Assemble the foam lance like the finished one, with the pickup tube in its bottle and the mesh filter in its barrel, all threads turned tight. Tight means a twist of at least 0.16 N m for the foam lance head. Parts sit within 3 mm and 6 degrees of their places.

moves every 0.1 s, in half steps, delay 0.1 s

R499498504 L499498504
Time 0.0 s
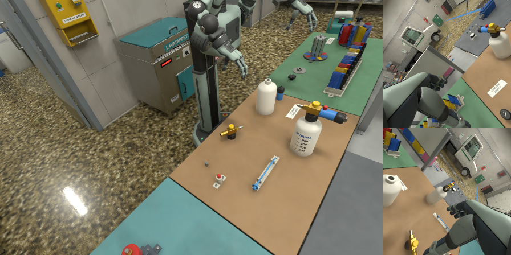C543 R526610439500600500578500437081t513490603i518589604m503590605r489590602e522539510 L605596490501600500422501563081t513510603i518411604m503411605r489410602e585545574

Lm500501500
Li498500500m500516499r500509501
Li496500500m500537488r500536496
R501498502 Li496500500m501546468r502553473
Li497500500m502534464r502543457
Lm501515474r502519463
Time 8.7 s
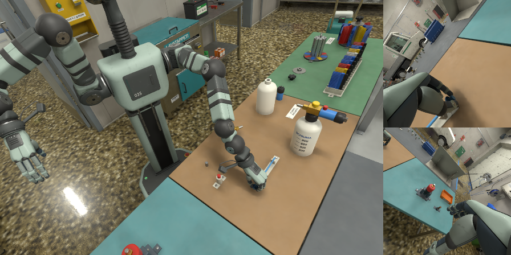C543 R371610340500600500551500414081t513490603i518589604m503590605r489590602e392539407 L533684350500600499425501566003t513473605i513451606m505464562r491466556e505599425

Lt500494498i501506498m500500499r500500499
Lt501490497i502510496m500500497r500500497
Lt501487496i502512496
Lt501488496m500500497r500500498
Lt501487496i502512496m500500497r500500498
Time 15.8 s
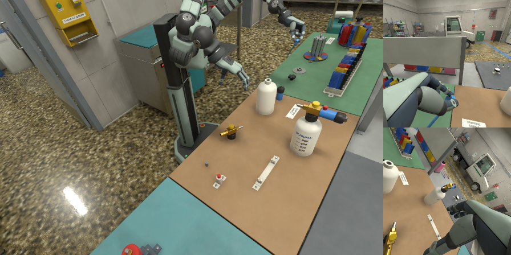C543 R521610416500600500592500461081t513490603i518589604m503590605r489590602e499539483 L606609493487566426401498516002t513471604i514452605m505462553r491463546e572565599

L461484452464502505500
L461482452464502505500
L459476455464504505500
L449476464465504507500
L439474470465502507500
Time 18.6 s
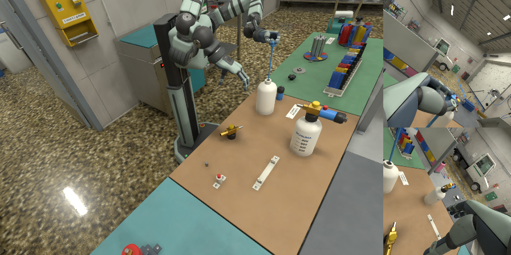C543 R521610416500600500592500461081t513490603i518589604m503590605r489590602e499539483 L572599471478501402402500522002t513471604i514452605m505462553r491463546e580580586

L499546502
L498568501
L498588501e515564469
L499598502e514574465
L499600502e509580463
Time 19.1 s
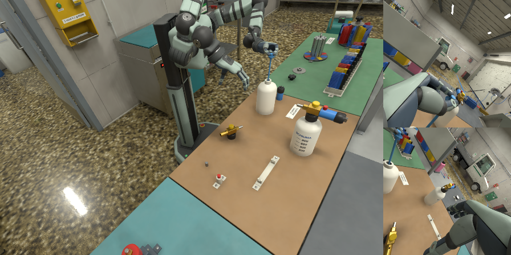C543 R521610416500600500592500461081t513490603i518589604m503590605r489590602e499539483 L572617470478501402402500522002t513471604i514452605m505462553r491463546e583593579

L499600502
L499592502
L499564502
L499534502
L499518502
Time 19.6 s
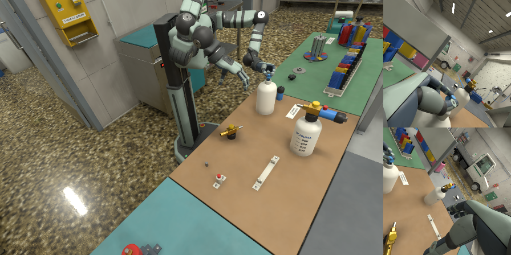C543 R521610416500600500592500461081t513490603i518589604m503590605r489590602e499539483 L572640470478501402402500522002t513471604i514452605m505462553r491463546e582609572

L499516502
L499510502
hold
Lt500488496i501511496
hold
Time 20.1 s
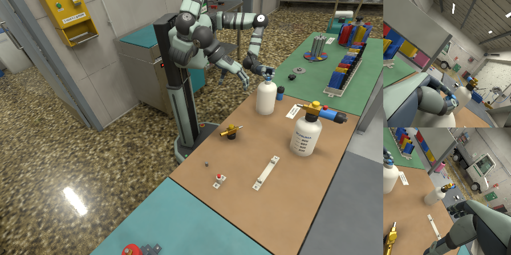C543 R521610416500600500592500461081t513490603i518589604m503590605r489590602e499539483 L572642470478501402402500522002t514472605i514452605m505462553r491463546e582611572

hold
Rr500499500
Ri501500500m501500500r500483501
Ri502500500r501456489
Rm502500500r502448464
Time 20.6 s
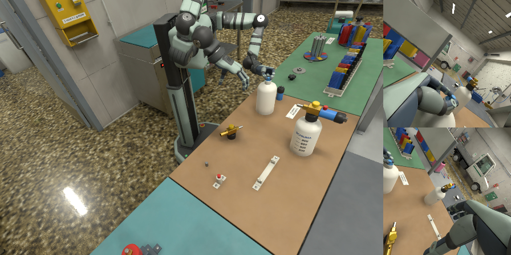C543 R521610416500600500592500461081t513490603i519589604m504590605r490568602e499539483 L572642470478501402402500522002t514471604i514452605m505462553r491463546e582611572

Rr502466456
Rr501489467
hold
Rr500500495
Rt500502501i500496501m500498500 Lt500491497i502509497
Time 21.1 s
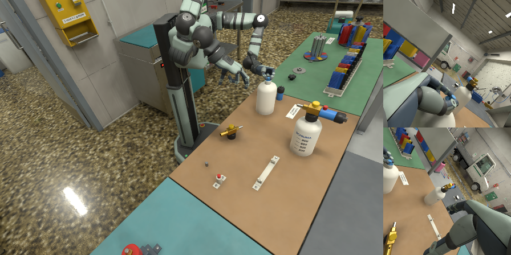C543 R521610416500600500592500461081t513489603i520589604m505590605r491534556e499539483 L572642470478501402402500522002t514471604i514452605m505462553r491463546e582611572

Rt500505501i500492501m500495500 L499502502501500498500t500497499i501503499
Rt500508501i500490501m500492500 Lt500501500i499500500
Rt500510501i500490500m500490500 Li499499500
Rt500510500i500490500m500489500 L499500502501500502500t499501500
Rt500511500i500490500m500489500 Lt499501500i500499500
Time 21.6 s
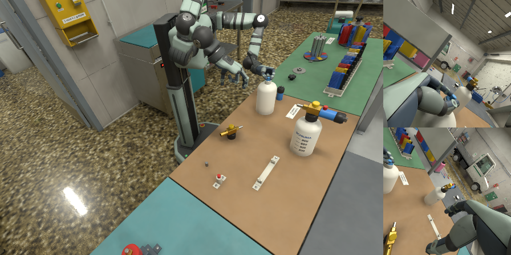C543 R521610416500600500592500461062t513501605i520574605m505578605r491534555e499539483 L572642470478501402402500522004t515473605i514451606m505462553r491463546e582611572

R499500502500498500500t500510500i500496500m500490500 L500500506t499503500i500497500
R496508507500484500500t500505500i500496500m500495500 L504494524t498507499i499491499m500501502r500501502
R491520513500468500500t499500500i501500500m500499500 L510490545t498511500i499487499m500502504r500501504
R489524515500462500500t500513499i500493499m500494499r500500499 L513486557t498508500i498488499m500501506r500501504
R491524515500462500500t500501500i500499500m500498500r501500500 L511486557t499502500i498491499m500500506r500501505
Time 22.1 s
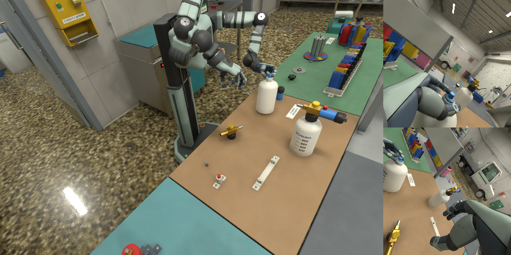C543 R520613418500600500598500478044t512511605i520567605m505568605r491534555e496539477 L574640478478501402402500522018t513483604i513439605m505464557r491465550e584609578

R491524515500460500500t501505500i500497500m500496500r501500500 L510486555i499497500m500499505r500501504
R491526515499460498500t500496500i500502500m500502500r500500501e482506461 L509486551t500498500i500503501r500501504
R493526514499462498500e476504463 L507490533i501505501
R494526516500462500500i500502500m500502500e483508465 Lm500500501
R494526516500462500500e489510466
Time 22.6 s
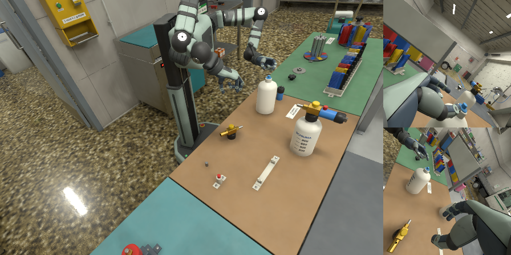C543 R518620421500600500599500514043t513512605i520567605m505568605r492534556e492540467 L576638487478501402402500522017t513481604i513440605m505463562r491466555e585606587

R494528516500460500500e483510467 L498500501
R496526516500460500500e490510468
R496526516500462500500e498514469
R496528516500462500500e494514470
R496528516500462500500e494514470
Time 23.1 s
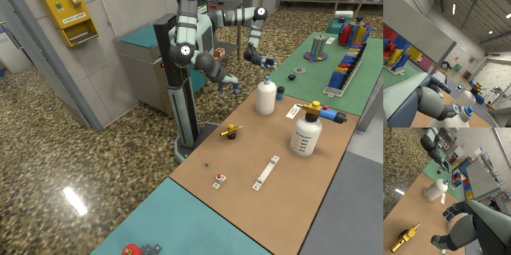C543 R518628425500600500587500549044t512511605i520567605m505568605r492534556e489543459 L576638487478501402402500522017t513481604i513440605m505463562r491466555e585606587

R496526516500460500500
R496528516500460500500
R498530515500462500500e508520475
R499530513500462500500e507518478
R497530513500462500500e517520479
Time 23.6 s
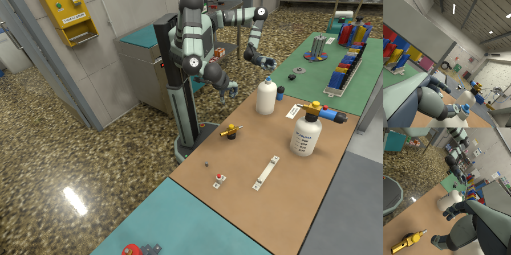C543 R517636428500600501564499576044t512511605i520567605m505568605r492534556e490548453 L576638487478501402402500522017t513481604i513440605m505463562r491466555e585606587

R497530513498460501500e528524482
R499532513500460500500e527526483
R501532510500462500500e518524483
R500532506500462500500e521524484
R499532504500462500500
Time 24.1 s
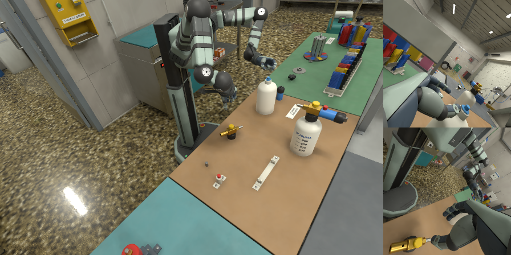C543 R517646430500600500529500596044t512511605i520567605m505568605r492534556e497554448 L576638487478501402402500522017t513481604i513440605m505463562r491466555e585606587

R499534504500462500500
R501534504500460500500
R502534499498460501500
R501532496498462499500
R500532492499462498500
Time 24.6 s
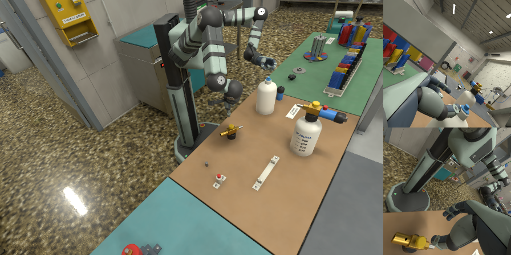C543 R518655429500600500497500600044t512511605i520567605m505568605r492534556e507562447 L576638487478501402402500522017t513481604i513440605m505463562r491466555e585606587

R501530489500462500500
R501526487500466500500e523530492
R501522487500470500500e513522493
R500516492500478500500e509518494
R499508496500486500500
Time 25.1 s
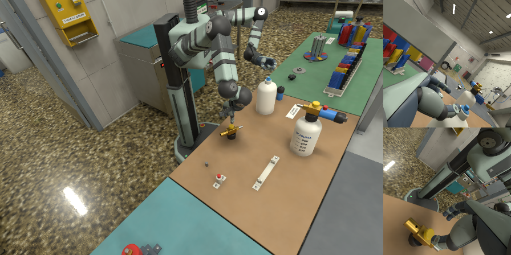C543 R518662426500600501467499595044t512511605i520567605m505568605r492534556e512569445 L576638487478501402402500522017t513481604i513440605m505463562r491466555e585606587

R499502498
hold
hold
hold
hold
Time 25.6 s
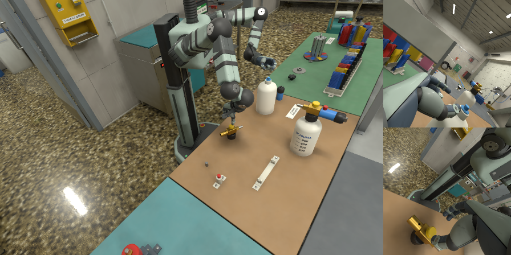C543 R518662425500600501466499594044t512511605i520567605m505568605r492534556e513570445 L576638487478501402402500522017t513481604i513440605m505463562r491466555e585606587

hold
R497496505
hold
hold
hold
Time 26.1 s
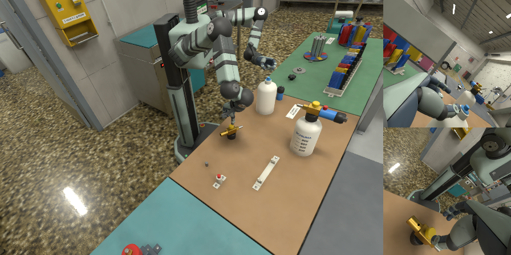C543 R518662426500600501466499594044t512511605i520567605m505568605r492534556e513570445 L576638487478501402402500522017t513481604i513440605m505463562r491466555e585606587

R502516501498498501500
R508534500
R508544500
R506546500499498498500
R501548502
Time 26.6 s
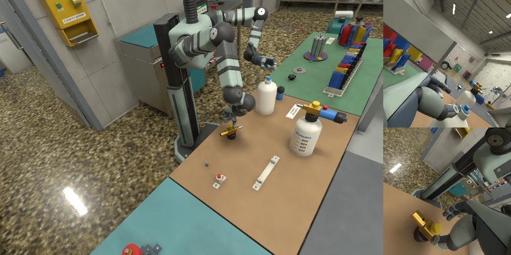C543 R520670425500600500465500594044t512511605i520567605m505568605r492534556e516576444 L576638487478501402402500522017t513481604i513440605m505463562r491466555e585606587

R499546502t500502500i500498500m500498500
R499538502t500505500i500495500m500495500
R499526502t500505500i500495500
R499512502t500505500i500495500m500495500
R499502502t500504500i500495500m500495500
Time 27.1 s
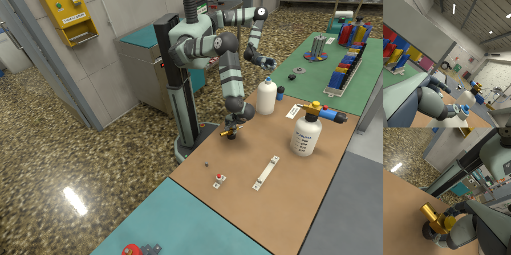C543 R520679425500600500464500593034t513516605i520562605m505563605r492534556e518583442 L576638487478501402402500522017t513481604i513440605m505463562r491466555e585606587

Rt500504500i500495500m500495500
Rt500504500i500495500m500495500
Rt500504500i500495500m500495500
Rt500505500i500499500m500495500
Rt500501500i500499500m500499500
Rt501510497i499494498m500496498r500500499
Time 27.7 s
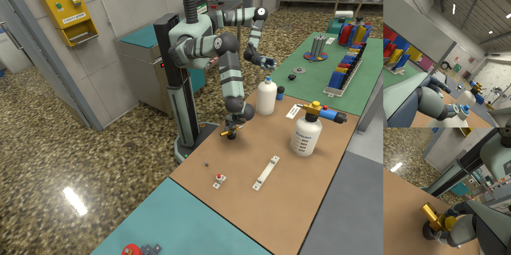C543 R520679425500600500465501593023t513521605i520557606m505557606r492534556e518583442 L576638487478501402402500522017t513481604i513440605m505463562r491466555e585606587

Rt502519494i499489497m499491496r500500497
Rt502525491i498487496m499488495 Lt500506501i500492500m500499504r500500501
Ri498487496r500500497 Lt500522500i500475497m499491519r500501511
Rt502525491i498487496m500488495 Lt498538494i502464493m497461534r498480536
Rr500500498 Lt498540486i503462486m498435525r498447539
Rr500500498 Lt500529484i503473486m499437506r497425517
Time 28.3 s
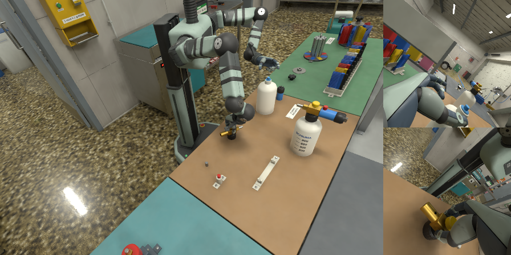C543 R520679425500600500465501593020t513522604i520555605m505556605r492534552e518583442 L576638487478501402402500522081t511516601i514404599m503428598r490448592e585606587

Li503486491r500443496
Rr500500498 Lt501507494r501472490
Lt501502498r501491495
R499494502r500501498 L499504502500502500500t501498502i501502502m500501502r500501502
R499468502 L501528498500512500500t500496504r500504503
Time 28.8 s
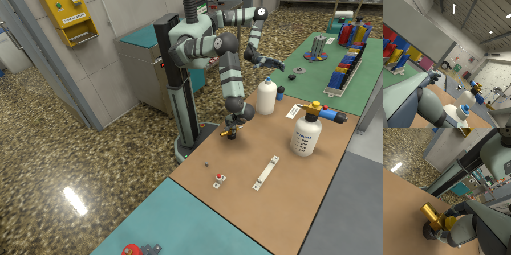C543 R520679425500600500465500594020t513522604i520555605m506556605r492535548e518583442 L576639487476501403403500524081t513530590i518391591m503391592r490391590e585606587

R499440498 L505554495498522501500t500497502m500501501
R501424473498490501500 L510568499498526501500t500500499i500502501m500501501r500501501
R504420445496482501500r500501499 L513570503498526501500t500499501
R510418433496478501500 L517560502498522501500t500499501i500502502m500501501
R516416436496478501500 L519548501500520500500t500501500i500501501m500501501r500501500
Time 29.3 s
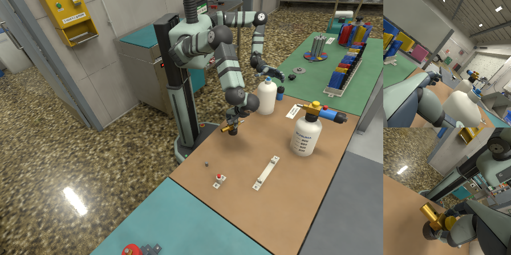C543 R522659413500600497453502588020t513522604i520555605m506556605r492536547e510575440 L579656486456500410410500544081t513527593i518394593m503392593r490393592e584613586

R528414447494480500500 L515534502500514500500t500501500i500499500
R538410461494482500500 L509522504500508500500t500497502i500502501m500502501
R550410485496484499500 L503508505500504500500t500499500i500501500
R559414505498484501500 Lt500499500i500502501
R567426528498486501500 Lt500497502i500503502m500502501
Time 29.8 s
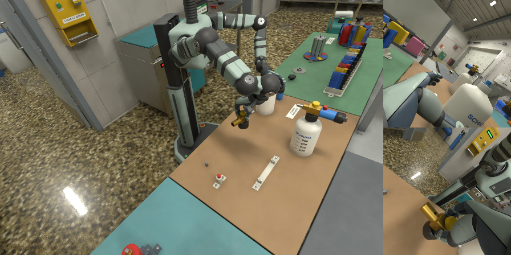C543 R533639406501600494441505581020t513522604i520555605m506556605r492536547e501573435 L581660486450500413413500550081t513527593i518395594m503394594r490394592e584616585

R570438546498488501500 Lt500493504i500505503m500502501
R570450562498488501500 Lt500493504m500502501
R569458573498488501500 L499498502t500503499i500497499m500499500
R564464580500490500500 Li500495497
R559472584502490499500 Lt500505497i500496498
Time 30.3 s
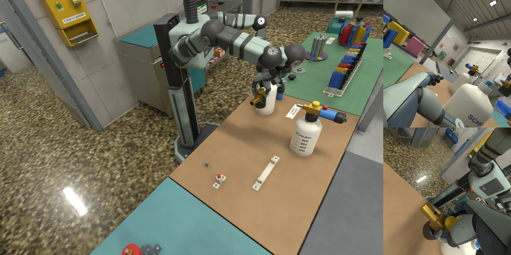C543 R552626422501600493433506574020t512522604i520555605m506556605r492536547e508569442 L581660486450500413413500550081t513525595i518396595m503395595r490394592e584616585

R556478589502492499500
R553484592502492499500
R547488595502494499500
R544490598504494499500
R538494600504494499500
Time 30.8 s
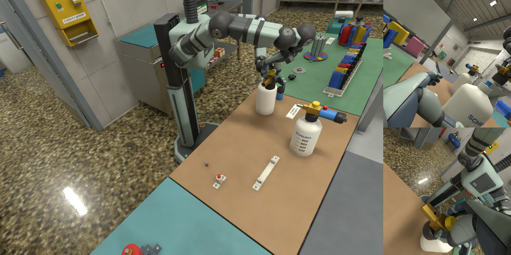C543 R568622448502600496427504568020t512522604i520555605m506556605r492536547e516567451 L581660486450500413413500550081t513526594i518395594m503395595r490394592e584616585

R529500598504494501500
R515506591504494501500
R504508580504496499500
R499506558504498499500
R495502536
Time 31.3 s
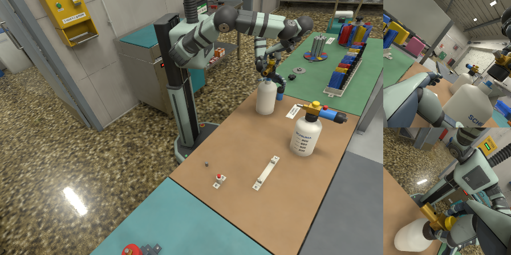C543 R571624467501600499425502566020t512522604i520555605m506556605r492536547e520565459 L581660487450500413413500550081t513526594i518395594m503395595r490394592e584616585

R496502517
hold
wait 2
R496496501
hold
R496496501
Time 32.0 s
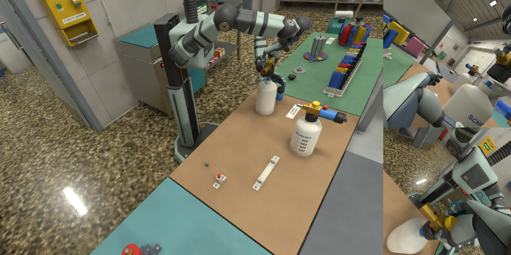C543 R571625470501600499425501566020t512522604i520555605m506556605r492536547e520564459 L581660486450500413413500550081t513526594i518395594m503395595r490394592e584616585

R496496499 L496498499
hold
hold
hold
R496508501 L484498477
R498520499499500502500 L470496450
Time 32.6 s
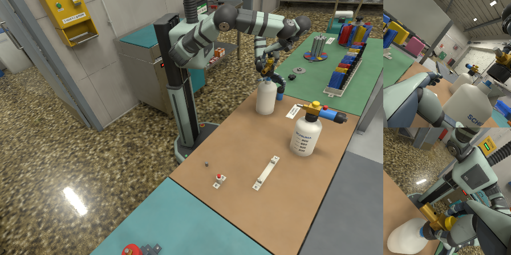C543 R571626469501600499425501566020t512522604i520555605m506556605r492536547e520564459 L580660485451500413413500549081t513526594i518395594m503395595r490394592e584616583

R498526499 L463496437
R498524499 L466496441
R496514501 L472496456
R497508503 L481496474
R497504503 L489498490
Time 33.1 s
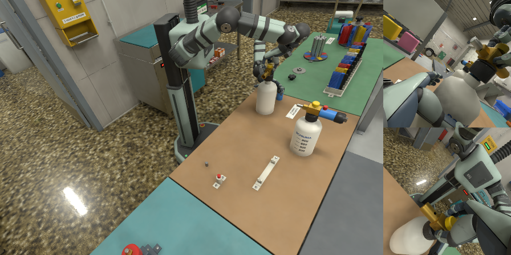C543 R571632469500600499425501566020t512522604i520555605m506556605r492536547e522566460 L572659471450500413413500550081t513526594i518395594m503395595r490394592e582619573

R497504503
R497504503
R499504502
hold
hold
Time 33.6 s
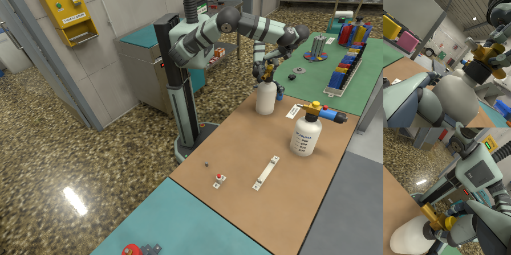C543 R571633469500600499425501566020t512522604i520555605m506556605r492536547e523567460 L572659471450500413413500550081t513526594i518395594m503395595r490394592e581619572

hold
hold
hold
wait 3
R496500501500502500500 L498500499t500498502i500506504m500504503r500502502
R496500501500504500500 L497500497t500496503i500507505m500505504r500504503
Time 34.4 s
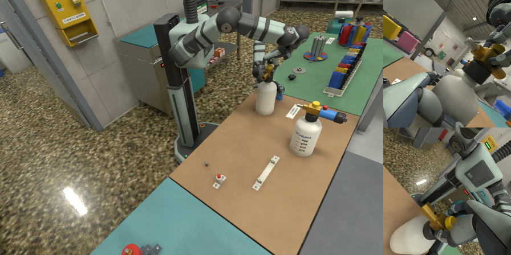C543 R571633469500600499425501566020t512522604i520555605m506556605r492536547e523567460 L572659471450500413413500550081t513526594i518396595m503395596r490395592e581619572

R498500501500504500500 L495498497i500507505m500505504r500504503
R499500502500504500500 Lt500497502i500506504m500505504r500504503
R499500502500506500500t504525491 L498498501i500507504m500506503r500504503
R499502502499512498500 Lt500498501i500508504m500506503r500504503
R499502502499546498500 Lt500497502i500507504m500506503r500504503
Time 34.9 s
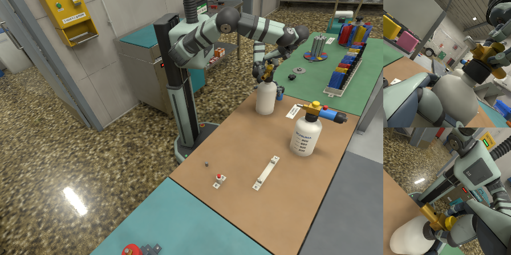C543 R571633469500600499429501570020t512523604i520555605m506556605r492536547e522566459 L572659470450500413413500550081t513521597i518407602m503404602r490401597e581619572

R496502501500582500500 Lt500496503i500506503m500505503r500505503
R498502501500602500500 Lt500496502i500501500m500505502r500505503
R498502501500606500500e432468462 Lt500496502m500505502r500505503
R498502501500606500500 Lt500495503m500505501r500505502
R500502500500606500500 Lt500495503m500505500r500505501
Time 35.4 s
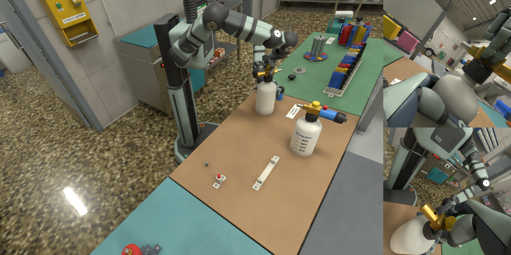C543 R571633469499600499507501600020t512522604i520555605m506556605r492536547e506558450 L572659470450500413413500550081t513515601i518409603m503411605r490409601e581619572

R500502500500606500500 Lm500501500r500506501
R498502501500604500500e437474489 Lt500488503i500505502m500503501
R498502501500606500500 Lt500479504i500511503m500507501
R500502500500606500500 Lt501474504i500515504m500510501r500505501
R500502500498606501500 Lr500506501
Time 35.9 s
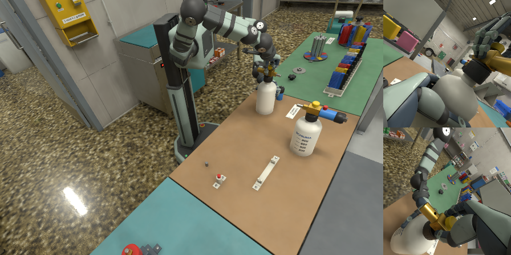C543 R571633469499600501586500551020t512522604i520555605m506556605r492536547e490550450 L572659470450500413413500550081t513509603i518412604m503413605r490412602e581619572

R498502501498604501500 Lt500472503i499520503m500517499r500506501
R498502501500604500500 Lt500471503
R498502501500606500500 Lm500514499r500505501
R500502500498606501500 Lt501472503i500514502
R500502500498606501500
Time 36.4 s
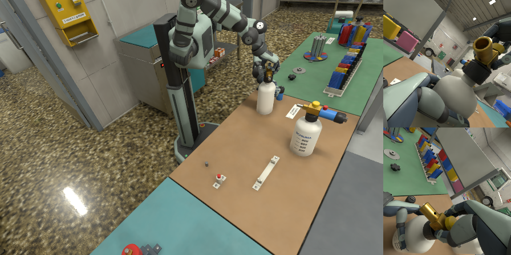C543 R571633469500600501591501459020t513522604i520555605m506555605r492536547e495540471 L572659470450500413413500550076t513506604i517417606m503418605r490417603e581619572

R498502501499606498500
R498504501499598498500t503519494i499491498m499491497
R498504501500560500500t501507498i500497499m500497499
Rt500499500i500501500m500501500
L498498499500500500500t500472503m501513500
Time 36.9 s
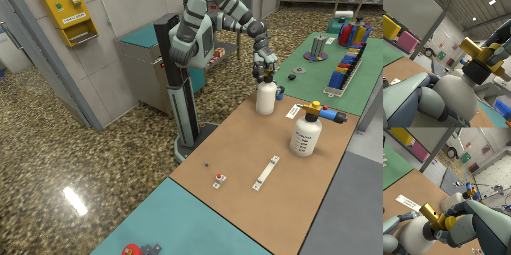C543 R571633469502600501548500412024t512520604i520556605m506556605r492536547e505541488 L572659470450500413413500550080t513508604i518415605m503416605r490415603e581619571

Ri500501500m500501500
Rt501500500i500501500m500501500 L498498501
Rt501498500i500503500m500503500
Rt501494500i500507500m500506500r500499502
Rt500492500i500507500m500507500r500499504
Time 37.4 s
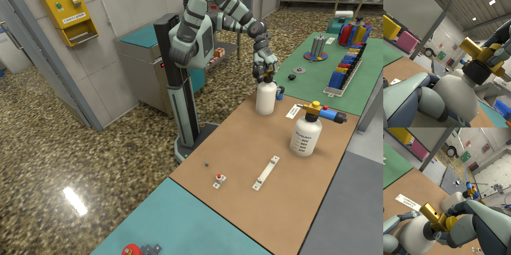C543 R571634469501600501548501412030t513517605i520560605m506560605r492536548e505541488 L572659470450500413413500550081t512510603i518414605m503415605r490414602e581619572

R498500501t500495500i500505500r500499504 L496498501
Rt500499500r500499505
Ri500501500r500499504
R498498501r500499503
Rr500500502 Lt500469504i499517503m500515500r500505501
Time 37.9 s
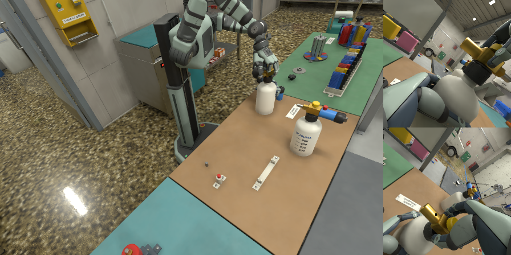C543 R571634469501600501548501412039t513513605i520565605m506565605r492534555e505542488 L572659470450500413413500550081t512512603i518413604m503414605r490413602e581619572

hold
R496482501498492501500
R494454502496480501500
R492448502498456501500
R494470502500424500500
R496492499500406500500e445500401
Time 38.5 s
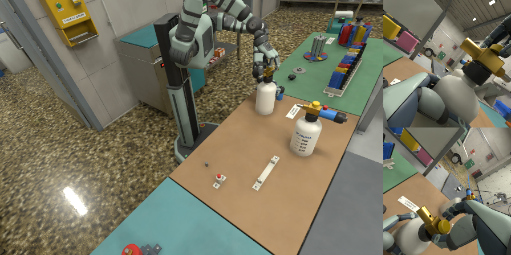C543 R571626469500600500568500426039t513514605i520565605m506565605r492534555e495537482 L572659470450500413413500550081t512513602i517413604m503413605r489413602e581619572

R498500499500398500500 L498498499500500500500
R499500498500398500500
R498498501500398500500
R499498502498398501500
R499498502498398501500
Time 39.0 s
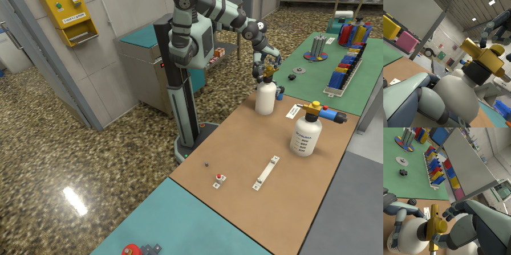C543 R571626469500600500600500510039t513514605i520565605m506565605r492534555e484544455 L572659470450500413413500550081t512513602i517413604m503413606r489413602e581619572

R499498502500398500500 Lt500468505i500516503
R499500502500398500500
R499500502500398500500
R499500502500398500500
R499498502500398500500
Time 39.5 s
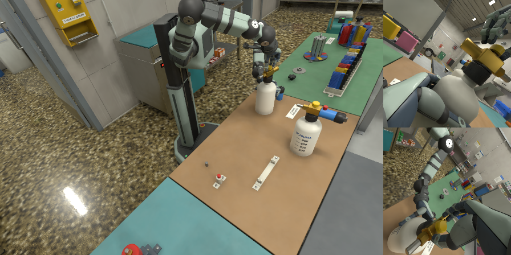C543 R571626469500600500551500586039t513514605i520565605m506565605r492534555e495553448 L572659470450500413413500550081t512514602i517413604m503413606r489413602e581619572

R499498504500398500500
R497500505500398500500 L498498501
R497500503500400500500
R497514503498414501500t500504500i500497500m500497500
R497542503499440502500t500505500i500495500m500495500
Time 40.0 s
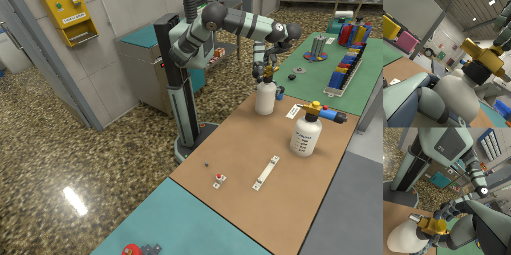C543 R571626469501600500462500592038t513514605i520565605m506565605r492534555e514562454 L572659470450500413413500550081t513514602i517413604m503413606r489413602e581619571

R495546503501468502500t500505500i500495500
R496524501500488500500t500505500i500495500m500495500
Rt500504500i500495500m500495500
Rt500504500i500495500m500495500
R497500503500526500500t500505500i500499500m500495500
